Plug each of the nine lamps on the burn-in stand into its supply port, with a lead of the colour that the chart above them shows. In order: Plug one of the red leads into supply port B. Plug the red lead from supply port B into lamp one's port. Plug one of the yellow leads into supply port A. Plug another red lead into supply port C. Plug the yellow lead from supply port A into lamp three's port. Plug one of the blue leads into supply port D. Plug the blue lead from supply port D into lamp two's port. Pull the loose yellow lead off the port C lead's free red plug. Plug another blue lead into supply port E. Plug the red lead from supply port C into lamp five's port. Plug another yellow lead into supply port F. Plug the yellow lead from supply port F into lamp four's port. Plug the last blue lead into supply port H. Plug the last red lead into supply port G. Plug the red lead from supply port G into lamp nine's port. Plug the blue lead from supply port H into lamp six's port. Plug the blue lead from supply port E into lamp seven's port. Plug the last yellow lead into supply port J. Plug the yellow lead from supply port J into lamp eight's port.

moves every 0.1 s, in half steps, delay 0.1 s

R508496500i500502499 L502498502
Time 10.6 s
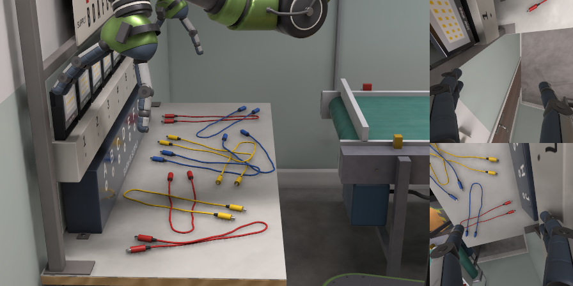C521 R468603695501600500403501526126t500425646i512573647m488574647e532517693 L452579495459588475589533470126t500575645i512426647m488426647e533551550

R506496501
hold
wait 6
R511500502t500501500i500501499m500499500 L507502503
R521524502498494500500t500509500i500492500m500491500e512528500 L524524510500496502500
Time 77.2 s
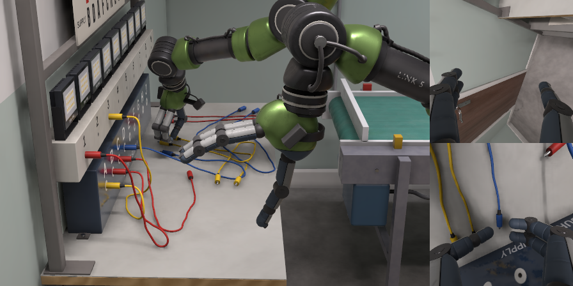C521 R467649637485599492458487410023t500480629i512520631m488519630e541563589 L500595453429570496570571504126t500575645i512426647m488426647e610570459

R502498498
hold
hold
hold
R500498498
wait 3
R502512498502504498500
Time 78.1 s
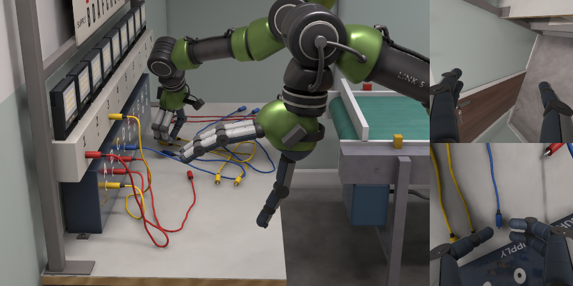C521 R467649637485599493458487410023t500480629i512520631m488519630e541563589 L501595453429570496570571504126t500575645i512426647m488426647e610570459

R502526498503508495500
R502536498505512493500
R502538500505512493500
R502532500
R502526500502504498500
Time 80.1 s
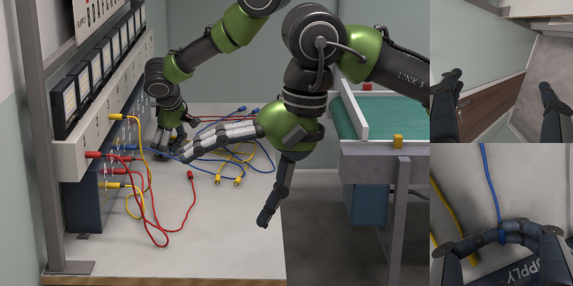C521 R466661637489599497451492413005t500488624i512509628m488511628e524549595 L501595453429570496570571504126t500575645i512426647m488426647e610570459

hold
R506500497
R505492495
R509480494
R513468492500498500500
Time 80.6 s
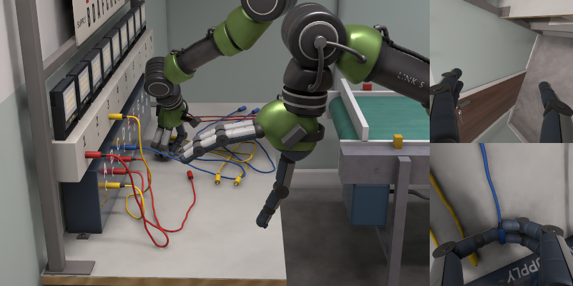C521 R467660637489599497451492413005t500489625i512509629m488512629e526552594 L500595453429570496570571504126t500575645i512426647m488426647e610570459

R527456481500490502500t500508497i500491496m500492497
R543448468500484502500m500492496
R557444455500478502500t500510495i500489495m500490495
R572434442500470502500t500512493i500488493m500488494
R586428429500462502500
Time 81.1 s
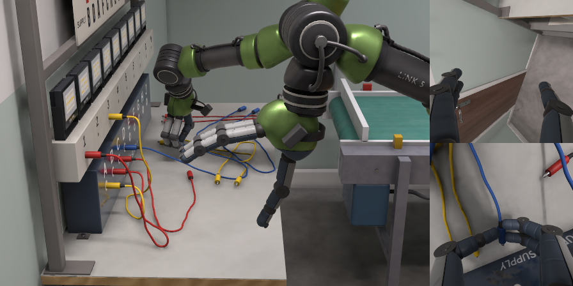C521 R474651631489599496460492409004t500489626i512509630m488512630e546566585 L501595453429570496570571504126t500575645i512426647m488426647e610570459

R599420418500456500500i500488493
R604416413500454500500t500512493m500488493
R602418403500452502500
R596422394499454504500
R584430382499456504500
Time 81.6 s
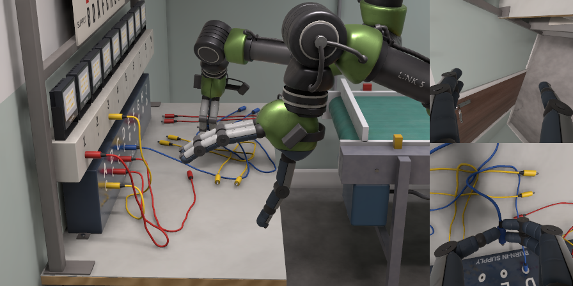C521 R493635615489599494488492401004t500490626i512509631m488512630e577575570 L501595453429570496570571504126t500575645i512426647m488426647e610570459

R570436373499460504500
R555446361497464505500
R544452353495466505500
R535458349495468507500
R530460348495470507500
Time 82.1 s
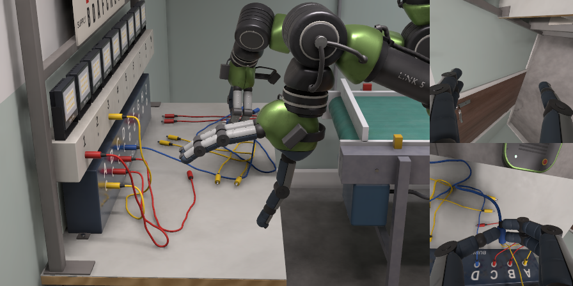C521 R508621584488599490520492402004t500490626i512509631m488512630e602574565 L501595453429570496570571504126t500575645i512426647m488426647e610570459

R524462349493470507500
R515462351493472505500
R497464356493476505500
R480466359493478507500
R459470369491482508500
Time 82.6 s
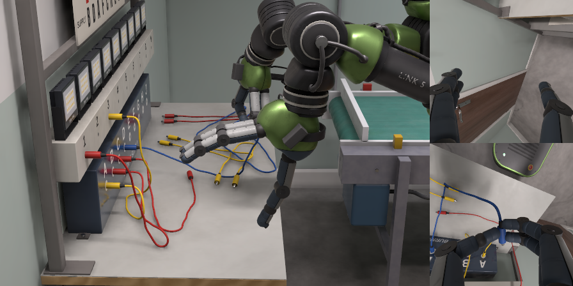C521 R511612553485598484539491408004t500490626i512509631m488512630e606572576 L501595453429570496570571504126t500575645i512426647m488426647e610570459

R446472378491486506500
R436474386491488506500
R427476394493492505500
R411480415497500505500t500509495i500489494m500490494
R395486442500510500500t500508496i500490494m500491495
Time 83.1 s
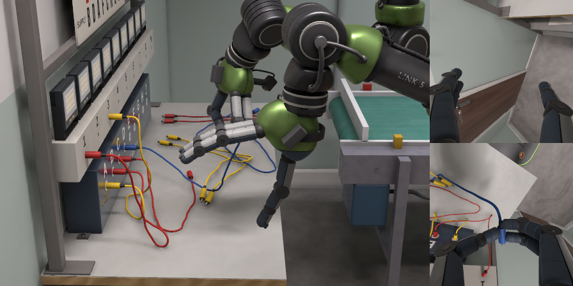C521 R499607527482596478548489413004t500490626i512509631m488512630e588575571 L501595453429570496570571504126t500575645i512426647m488426647e610570459

R383498496505524493500
R380510545508538488500t500510494i500489493m500490494
R379518584511548484500t500512493i500488492m500488493
R382522600513550481500t500512492i500487492
R386520595511546482500
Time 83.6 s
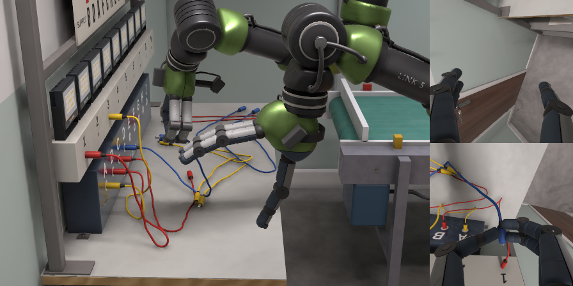C521 R473608531486598487526491404004t500490626i512509631m488512631e564573558 L501595453429570496570571504126t500575645i512426647m488426647e610570459

R393516579509538484500
R408508552506524491500
R426502528503512495500
R454500513
hold
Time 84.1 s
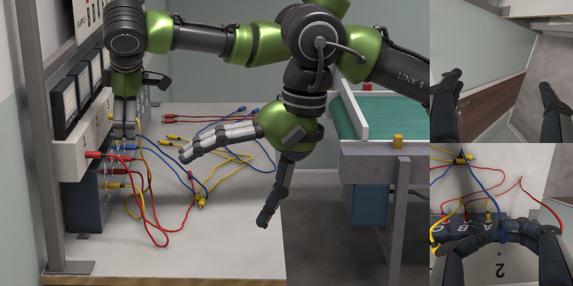C521 R452611544493600494504494400003t500490626i512509631m488512631e540564554 L500595453429570496570571504126t500575645i512426647m488426647e610570459

Rt500511494i500488493
R502498500500500502500t500508496i500491494m500491495
R502498500
Ri500490495
hold
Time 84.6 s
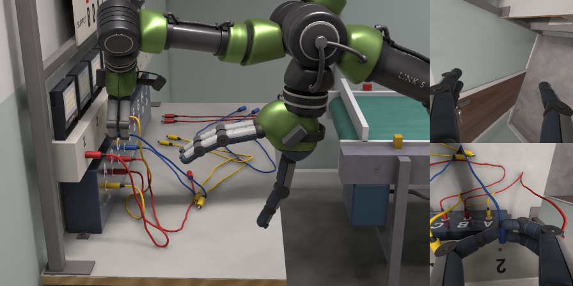C521 R450611544493600494504495400004t500490626i512509631m488512631e538563554 L501595453429570496570571504126t500575645i512426647m488426647e610570459

hold
R498498502500508498500
R495500505501516496500
R493500505
R491500504
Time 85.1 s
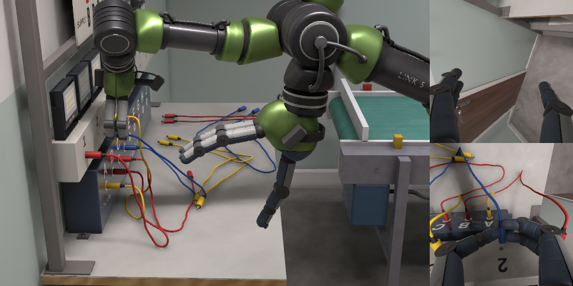C521 R449612545494600495498495400004t500489627i512509631m488512631e536562554 L501595453429570496570571504126t500575645i512426647m488426647e610570459

R488498502
R486496503
R484496503
R484494503
R482496503
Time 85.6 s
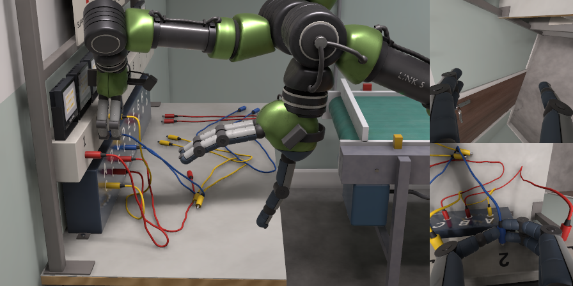C521 R446612545494600495497495400004t500490627i512509631m488511630e532559553 L501595453429570496570571504126t500575645i512426647m488426647e610570459

R480496502t500506497i500492495m500493496
Rt500505498i500493495m500494497
hold
Rt500506497i500492495
Rt500507497m500493497
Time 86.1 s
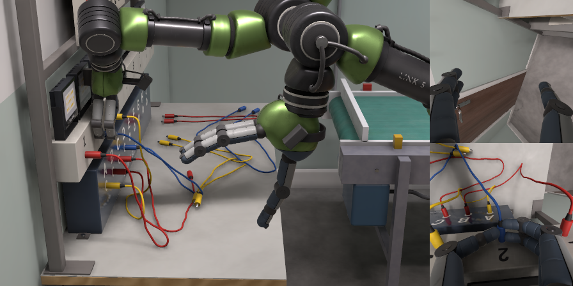C521 R444611545495600495497495400004t500489627i512509632m488511630e530557553 L501595453429570496570571504126t500575645i512426647m488426647e610570459

Rt500507496m500493496
hold
R500498500t500503498i500496496m500496497
R504498501t500496501i500504498m500503499
R506498501t500491502i500509499m500508500
Rt500490503i500510500m500508501
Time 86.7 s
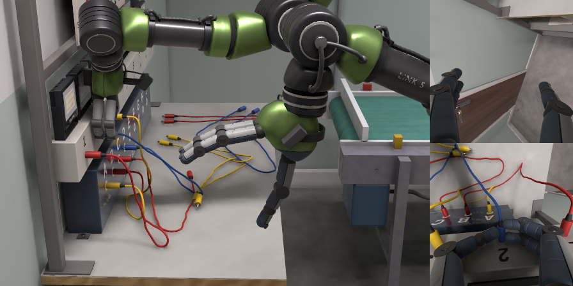C521 R444611545494600495497495400006t500488627i512510631m488512630e530558553 L501595453429570496570571504126t500575645i512426647m488426647e610570459

hold
R506494499t500497500i500503500
R512482500m500501500
R521472502
R540466509500492500500
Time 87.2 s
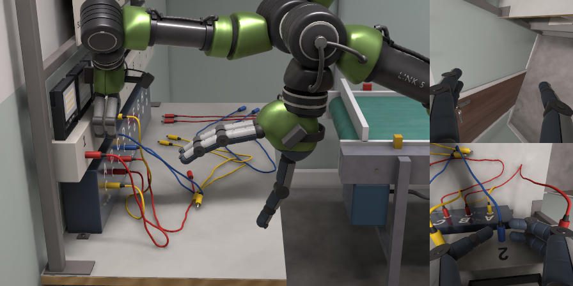C521 R446610545494600495497495400023t500479629i512519631m488519631e531559553 L501595453429570496570571504126t500575645i512426647m488426647e610570459

R562472517500482500500t500500501
R588490532500466500500
R605512547500454500500
R603544562500446500500
R593570572500444502500
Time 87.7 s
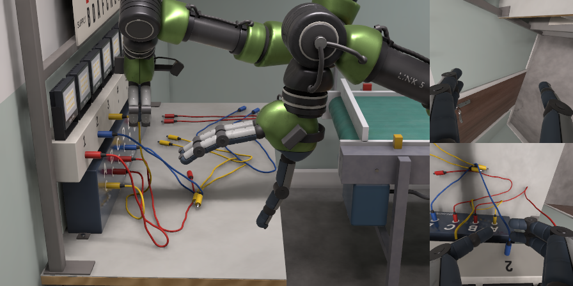C521 R461607551495600494518495402024t500479630i512519630m488519631e546567558 L501595453429570496570571504126t500575645i512426647m488426647e610570459

R582586578502444502500
R576592579502444502500
R574594580500444502500
R574594580500444502500
R574594580501444504500
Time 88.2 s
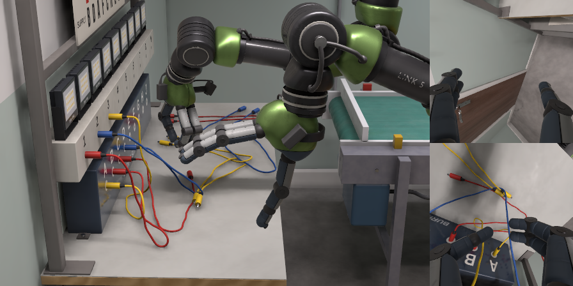C521 R478626568498600493557495418023t500479630i512519630m488519631e573575566 L500595453429570496570571504126t500575645i512426647m488426647e610570459

R574592580501444504500
R569588576501448504500
R564580569501452504500
R551566555500462502500
R538548542500472502500
